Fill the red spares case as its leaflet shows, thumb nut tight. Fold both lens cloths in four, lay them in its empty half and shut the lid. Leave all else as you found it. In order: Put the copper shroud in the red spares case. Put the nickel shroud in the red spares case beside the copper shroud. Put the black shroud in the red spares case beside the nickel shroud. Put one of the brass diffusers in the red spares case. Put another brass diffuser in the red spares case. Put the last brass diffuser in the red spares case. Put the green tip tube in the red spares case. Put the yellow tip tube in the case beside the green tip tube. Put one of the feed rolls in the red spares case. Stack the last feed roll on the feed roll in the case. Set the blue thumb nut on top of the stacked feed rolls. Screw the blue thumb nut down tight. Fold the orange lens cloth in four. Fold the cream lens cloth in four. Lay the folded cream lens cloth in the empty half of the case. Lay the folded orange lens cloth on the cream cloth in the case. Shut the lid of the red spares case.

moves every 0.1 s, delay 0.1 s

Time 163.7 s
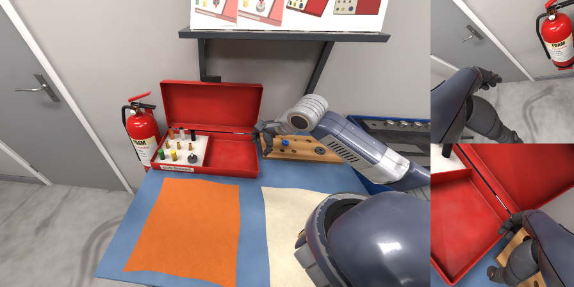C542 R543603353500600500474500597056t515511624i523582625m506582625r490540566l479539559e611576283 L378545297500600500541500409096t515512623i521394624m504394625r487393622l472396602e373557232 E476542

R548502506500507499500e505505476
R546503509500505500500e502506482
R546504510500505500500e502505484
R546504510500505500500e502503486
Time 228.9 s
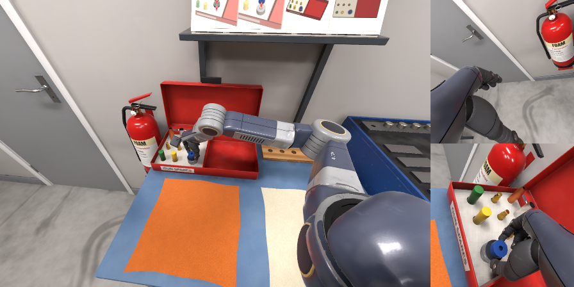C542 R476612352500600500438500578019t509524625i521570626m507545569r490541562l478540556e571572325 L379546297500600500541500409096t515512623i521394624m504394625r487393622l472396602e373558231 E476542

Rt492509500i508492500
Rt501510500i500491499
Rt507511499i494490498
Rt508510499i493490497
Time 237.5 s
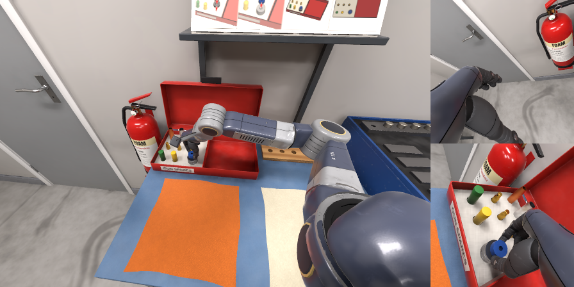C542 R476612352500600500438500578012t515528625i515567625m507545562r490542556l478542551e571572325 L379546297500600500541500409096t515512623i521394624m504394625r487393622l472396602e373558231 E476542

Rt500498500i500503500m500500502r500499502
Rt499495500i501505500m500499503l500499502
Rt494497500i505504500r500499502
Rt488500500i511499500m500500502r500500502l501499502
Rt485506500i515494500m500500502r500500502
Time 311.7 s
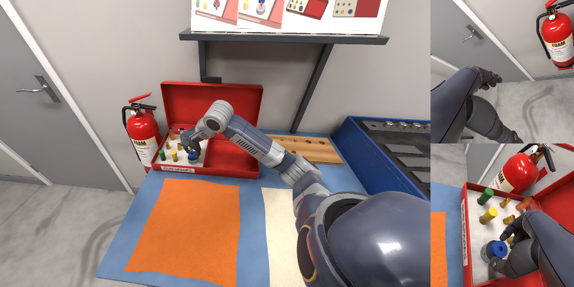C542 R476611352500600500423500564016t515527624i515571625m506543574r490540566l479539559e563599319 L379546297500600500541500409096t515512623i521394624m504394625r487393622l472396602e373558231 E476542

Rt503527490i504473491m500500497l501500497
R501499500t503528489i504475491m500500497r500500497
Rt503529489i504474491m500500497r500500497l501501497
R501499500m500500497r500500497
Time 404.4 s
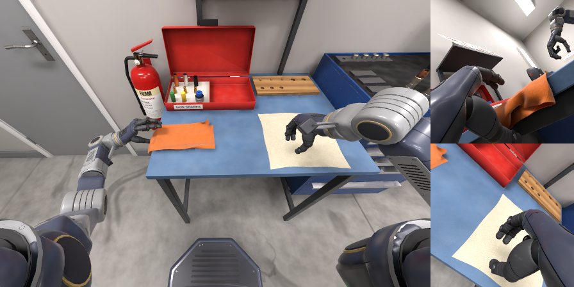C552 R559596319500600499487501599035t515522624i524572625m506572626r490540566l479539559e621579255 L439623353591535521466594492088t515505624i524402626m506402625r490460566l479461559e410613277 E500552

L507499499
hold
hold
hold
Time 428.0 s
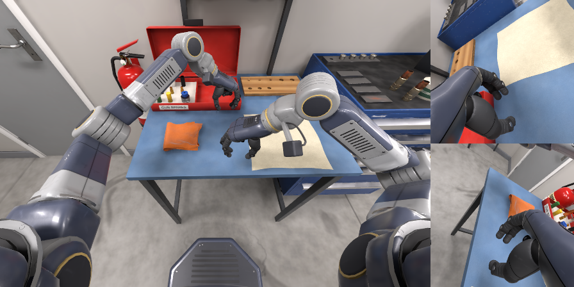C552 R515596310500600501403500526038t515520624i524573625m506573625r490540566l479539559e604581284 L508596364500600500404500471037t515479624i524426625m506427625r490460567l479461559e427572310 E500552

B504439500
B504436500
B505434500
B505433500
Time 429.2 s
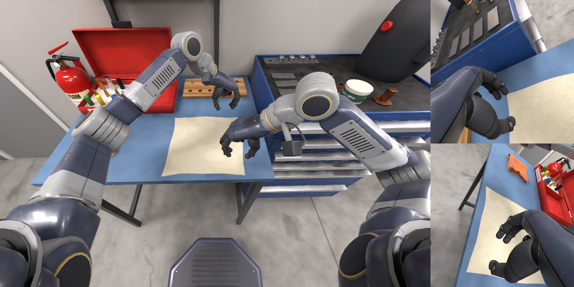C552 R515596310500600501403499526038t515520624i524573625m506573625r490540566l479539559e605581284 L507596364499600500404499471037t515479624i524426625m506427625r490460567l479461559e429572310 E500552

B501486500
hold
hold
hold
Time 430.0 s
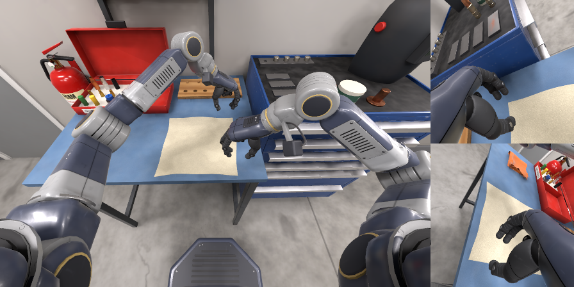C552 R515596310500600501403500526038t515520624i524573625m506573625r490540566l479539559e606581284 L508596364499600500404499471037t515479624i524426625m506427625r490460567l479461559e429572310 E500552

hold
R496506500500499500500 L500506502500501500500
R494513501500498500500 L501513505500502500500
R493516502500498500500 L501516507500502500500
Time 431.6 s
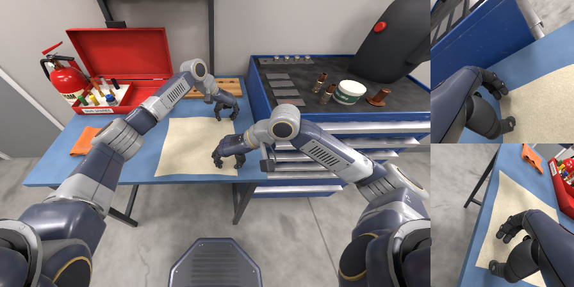C552 R509617313500600500402500520038t515520624i524573625m506573625r490540566l479539559e602592282 L509617371500600500403500477037t515479624i524426625m506427625r490460567l479461559e436581309 E500552

hold
R499500499 L500500499
R499503499 L500504499
R499505499 L500507499
R500504499 L499507499
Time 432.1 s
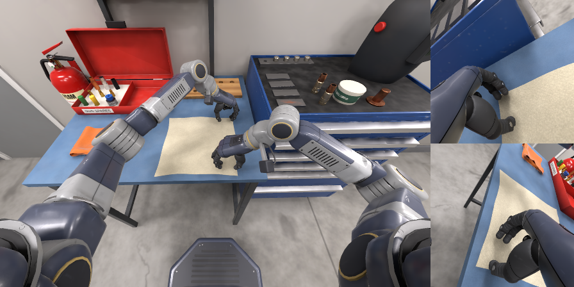C552 R509618313500600500402500520038t515520624i524573625m506573625r490540566l479539559e602593282 L509619371500600500403500477037t515479624i524426625m506427625r490460567l479461559e436581309 E500552

R500503499 L499505499
R500503499 L499504498
R500503500
R500503500
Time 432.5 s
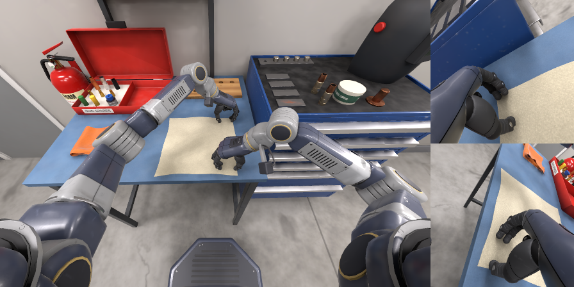C552 R509620313500600500402500520038t515520624i524573625m506573625r490540566l479539559e602594281 L509620371500600500403501477037t515479624i524427625m506427625r490460567l479461559e436582309 E500552

L499503499
Rm500501500
R500502499 Lt500501501
hold
L499502499
Rt499500500
Rt499500501
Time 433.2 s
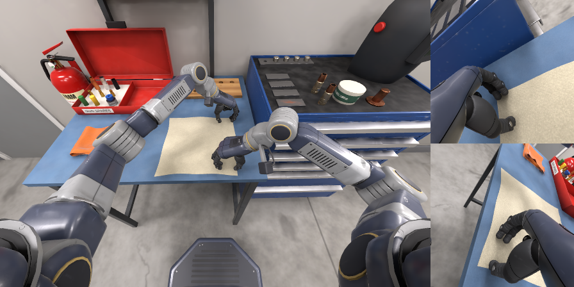C552 R509620313500600500402500520038t515520624i524573625m506573625r490540566l479539559e602594281 L509619371500600500403500478037t515479625i524427625m506427625r490460567l479461559e436582309 E500552

hold
Ri499501501 Li500500501
R500502500
Ri500499500 Lt500502500
Rt500505499i500497499m500498500 Lt500495499i500502499m500501500r500500499
R500502500t501512498i500494499m500495499r500500498l500500499 Lt501489498i500505499m500504500r500500498l500500499
Rt501518496i499492499m500492498r500500497l501500497 L499502499t501483496i499508498m500506498r500500497l501500497
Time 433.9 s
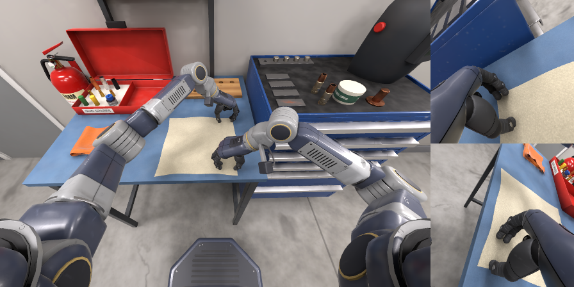C552 R509619313500600500402500520037t515521625i523572625m506573625r490540566l479539559e602594282 L510619371500600500403500478037t515480625i524427626m506427625r490460566l479461559e436582309 E500552

Rt501516496i500493499m500493498 Lt501486497i499508499m500506499r500500497
Rt502518494i499490497m500491497r500500497l501501497 Lt501483495i499510498m500508498r500500497l501499497
Rt501512496i499492498m500493498r500500497 Lt501485495i499509498m500509498r500500497l501499498
Rt499486505i501504502m500503503r500500502l500500502 L500499499t499512504i501497502m500498502r500500503l500500503
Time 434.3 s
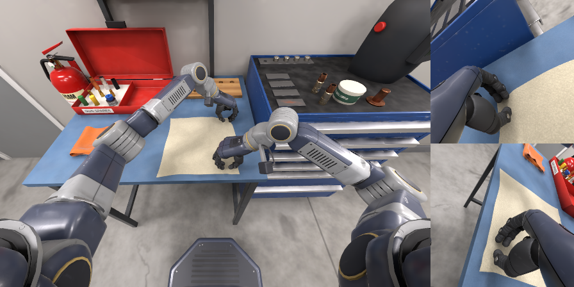C552 R509620313500600500402500520008t516541620i523563624m506564623r490540563l479539556e602594281 L509620371500600500403500478010t516461621i523437624m506435623r490460563l479461556e436582309 E500552

R499499499t498481506r500499503l500499503 Lt499508504i501497502m500499502r500500503
Lt500499501i500502500m500503500r500499500l500500501
Rt499492501i501506501r500500502l500500502 L499500499t502482494i499509498m499510497r500500497l500500497
Rt499494501m500502500 Li499509498m499509497r500500497l501500497
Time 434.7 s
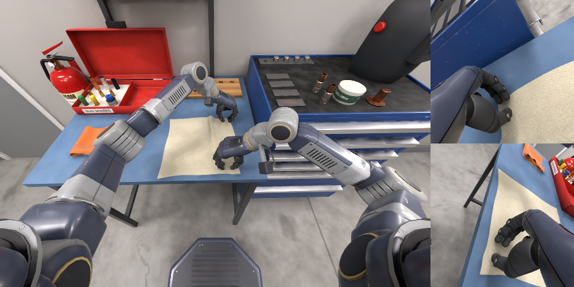C552 R509620313500600500402500520019t515531624i523564625m506566625r490540564l479539558e602594281 L510620371500600500403500477010t516463623i523438625m506438624r490460564l479461558e436582309 E500552

Lt499513504i501495502m500496503r499500500l501500500
Rt499495501i501503501 Lt498521505i501489502m501489503r499499504l500500503
Li501488501
Rt500501501i500499501m500497500 Lt499499501i501500501m500503500r500500503l500500503
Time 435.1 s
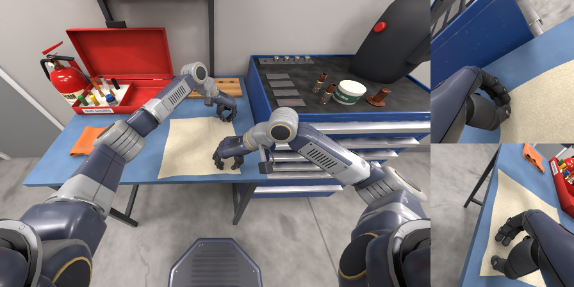C552 R509619313500600500402500520024t515528624i524567625m506567625r490540566l479539559e602594281 L509620371500600500403500477010t516464623i523440625m506439625r490460563l479461557e436582309 E500552

R500498499t500504500i500495500m500495500 L499497499i501503500m500504500
R499494499t500505500i500494500 L498494499i500504500m500505500
R497492499t500506500i500492499m500495500 L497491499t500494500i500506500m500505500
R496490499i500494500m500495500 L497490498t500495500
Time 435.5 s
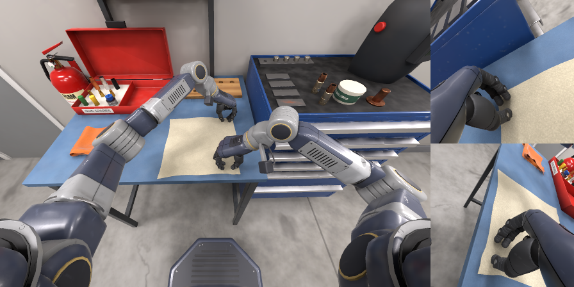C552 R509618313500600500402500520017t515531624i524563626m506563625r490540566l479539559e601593282 L509618371500600500403500477010t515464625i524438625m506440625r490460566l479461560e436582309 E500552

R494488499t500504500i500494500m500495500 L495488498t500495500i500505500m500505500
R493487499t500505500i500495500m500495500 L492486499t500495500i500506500m500505500
R492487499t500505500i500494500m500495500 L491486499i500506500m500505500
R491487499t500505500i499495500m500495500 L491487499t500499500i500503500m500501500
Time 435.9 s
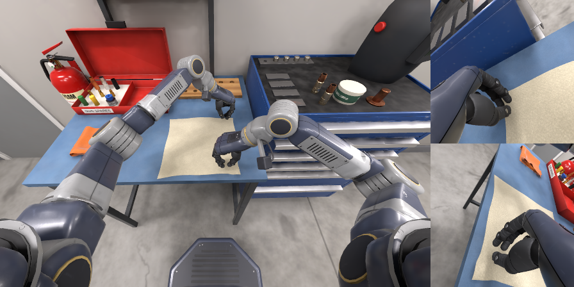C552 R507614313500600500402500520005t515536625i524556626m506557625r490540566l479539559e600590285 L507614371500600500403500477000t515459625i524444626m506446625r490460566l479461560e434580309 E500552

R491486499t500505500m500495500 L492486499t501489496i498505498m500505498r500500499l500500499
R492487499t501510497i498494498m500495498l500500499 L492486499t502478491i497509496m499510495r500500497l500500497
R495492499t502520491i497489495m499491495r500500497l500500497 L495491499t503475489i497511495m499512494l501500497
R498497499t502522490i497489495m499490494l501500497 Lt502485494i499507497m499507496r500500497
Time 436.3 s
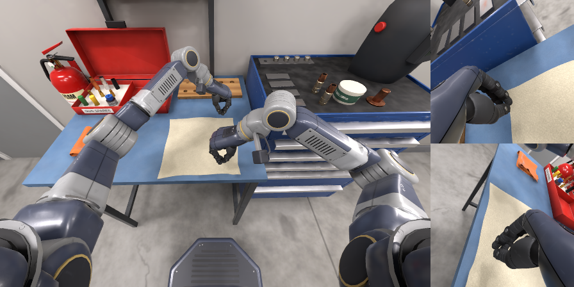C552 R503608313500600500402500520000t515542625i523551626m506552625r490540566l479539559e597587290 L504608371500600500403500478000t515455624i523448625m506448625r490460565l479461559e432578309 E500552

Rt502514495i498493497m500494497r500500497l501501497 Lt501495498i500503499m500503499r500500497l501499497
Rt501504499i500497499m500499500r500500497l501501497 Lt501499499i500501500m499501500
Rt500501499i501499499m500501500l500500498 Li499500500m499500500r500500498l500500498
R502501499t500494500i502505501m500507501r500500499l501500500 L500501498t500505500i500494500m500494500r500499500l501500500
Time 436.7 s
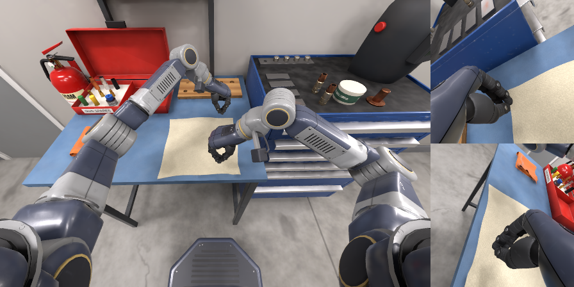C552 R503607313500600500402500520000t515544624i523551625m506551625r490540562l479540555e597586291 L503607371500600500403500477000t515455624i524448626m506448626r490460561l479460555e432577309 E500552

R504502500500499500500t499480501i501519502m500519502r500500502l500500502 L502502498500501499500t500520501i501481501m500481501r500500502l501501502
R505503500t500475502i501531502m500529502r500500504l500500503 L503502498t501527501i503473501m500472500r500501503l501502503
R505503500500499500500t500474500i499525499m500522500r500500504l500500503 L503503498t500528500i500477500r500501503
R505503500500498500500m500513499l500500502 L503503498501501500500i498487499m500487499r500500502l500500502
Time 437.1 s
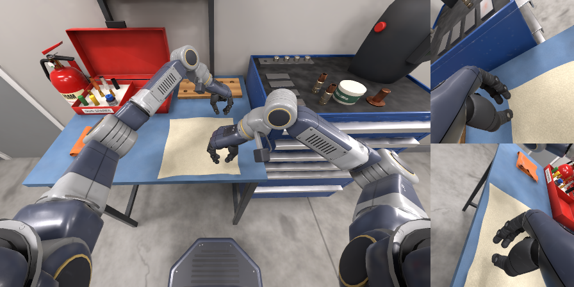C552 R504608313500600500402500519036t515523625i525574628m506574627r490540564l479540557e598588289 L504608370501600500402501478036t516476625i526426627m506426626r490460563l480462557e433578309 E500552

R505503500m500505499r500500502l500500502 L503503498r500500502l500500501
R505503500501499501500 L503502498500501499500t499502500l500500501
R505503500501499501500e505501494 L503502498r500499501l500500501
R505503500500499500500 L503502498
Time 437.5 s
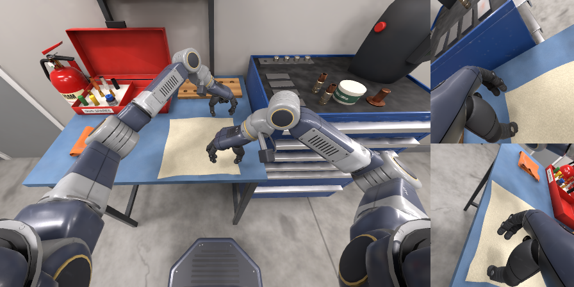C552 R507610314499600500401499517056t515511624i524582626m506582626r490540566l479540559e600589286 L506610370501600500402501480056t515489624i523418626m506418625r490461565l479462559e434579309 E500552

R505502500500499500500 L503503498501501500500l500499501
R504503500500499500500 L503503498
R504503500500499500500 L503503498500501499500
R503504500500499500500 L502504498
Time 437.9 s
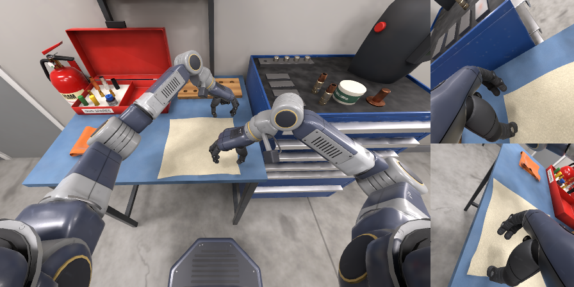C552 R509611314499600500401499515056t515511624i524582626m506582626r490540566l479540559e601590285 L507611370501600501402501481056t515488625i523418626m506418625r490460566l479461560e434580309 E500552

R501505500 L500505499
R499506499 L499506499
R499506499 L499506499
R500506499 L499505499
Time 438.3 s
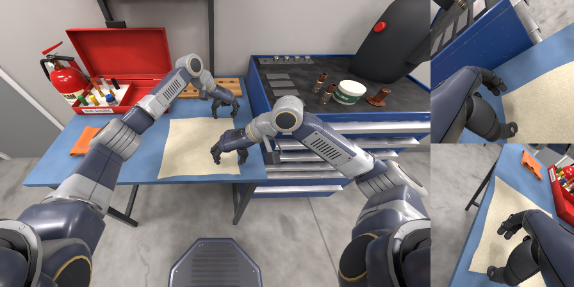C552 R509613314499600500401499515056t515511624i524582626m506582626r490540566l479540559e601591283 L508613370502600500402502481056t515488625i523418626m506418625r490459566l479461560e435581309 E500552

R500506499 L500505499
R499506499 L500506498
R499506499 L500506498
L499504499e499499500
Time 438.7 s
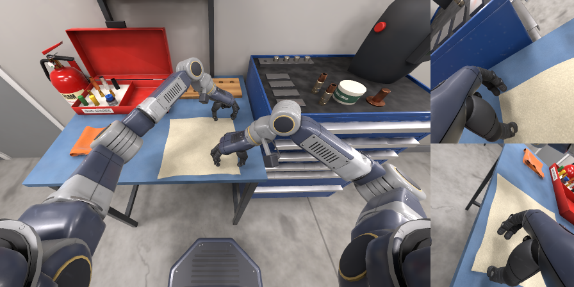C552 R509616314499600500401499515056t515511624i524582626m506583626r490540566l479540559e601593282 L508616370502600500402502481056t515488625i523418626m506418625r490459566l479461560e435583308 E500552

R500501499
hold
hold
hold
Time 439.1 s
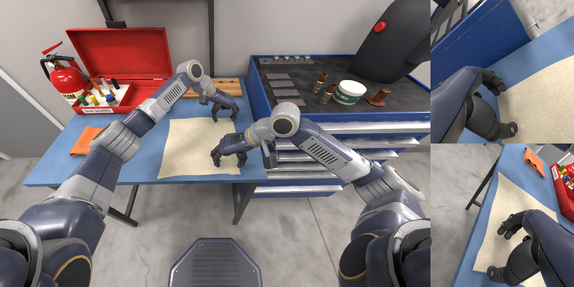C552 R510617314499600500401499515056t515511624i524582626m506583626r490540566l479540559e601594282 L508617370502600500402502481056t515488625i523418626m506418625r490459566l479461560e434582308 E500552

R499502499 L499502499
R499506499 L499506499
R500508499 L500508499
R500507499 L500507499
R500505499 L500506498
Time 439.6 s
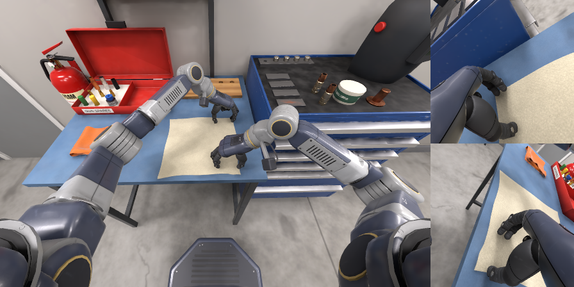C552 R509620314498600500401498515056t514511624i524582626m506582625r490540566l479540559e601595281 L508619370502600500402502481056t515489624i523418626m506418625r490459566l479461560e434584308 E500552

L499505499t501500500
R500503500t501500501 L499504500
L499503500
R500502500 L499502499
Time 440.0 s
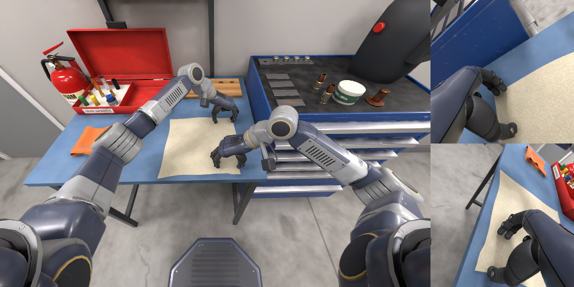C552 R509620315499600500401499515056t514511624i524582626m506582625r490540566l479540559e601595282 L508620370502600501402502481056t514489624i523418626m506418625r490459566l479461560e435584308 E500552

R500502499t501500501 Lt502499500
Rt501500500 L499501499
R500501499m501500500
Rt501500500
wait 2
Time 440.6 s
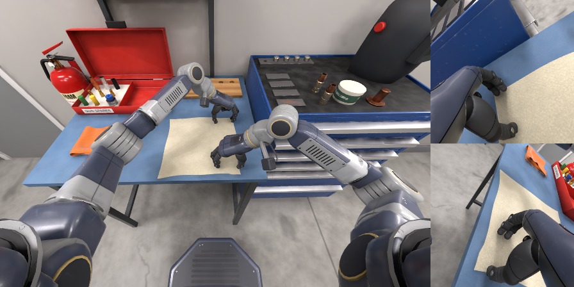C552 R510619315499600500401499515056t515511625i524582626m507582625r490540566l479540559e601595281 L508619370502600500402502481056t515489624i523418626m506418625r490459566l479461560e435583308 E500552

Rt500503500i500498500m499498500 Lt501496500i500501500m500501500
Rt500511499i499494500m499494499r500501498l500500499 Lt501488499i500505499m500506499r500500498l500500498
R500502499t501519497i499490499m499491498r500500497l500500497 Lt501479498i499509499m500510498r500500497
Rt501521497i499490499m500490498r500500497 Lt501478497i499510499m500511498l501500497
Ri500491499m500492499r500500497l501501497 Lt500504501i501500500m500499501r500500502l500500501
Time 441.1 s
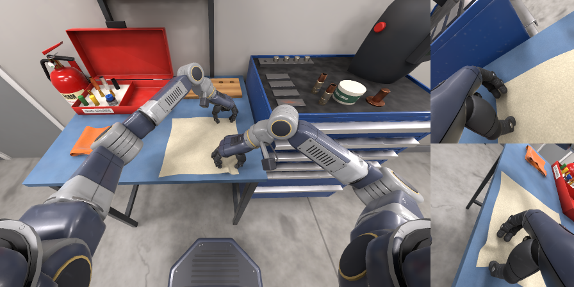C552 R510620315499600500401499515031t516527623i523574625m506574624r490540563l478540557e601595281 L508620370502600500402502481030t516472623i523426625m506427624r490459563l479461558e434584308 E500552

Rt500504500r500500497l501501498 Lt499513502r500500502
R500499499t500502500i500495499m500496500r500500497l501501498 Li501495501
Rt500502500i500495500m500496500r500500497l500500498 L499500499t499510501i500498501r500500501
Rt500503500m500496500l500500498 Lt500508500
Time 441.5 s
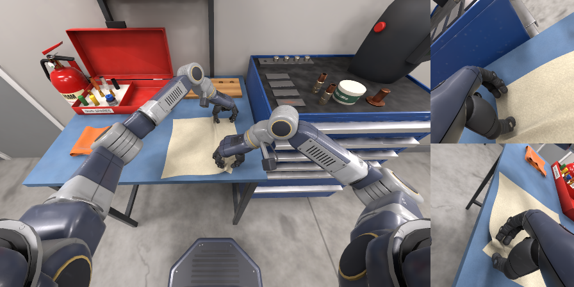C552 R510620315499600500401499515019t516533622i523566624m506567623r490540560l479541554e601595281 L508619370502600500402502481045t515482624i524422626m506423625r490460565l478461559e434584308 E500552

R499500499t500503500i500496500m500496500r500501497l500500498 Li500501500
Rt500504499i500496499m500496500l500501498
Rt500501500i500498500
Rt500498501m500499501r499501499
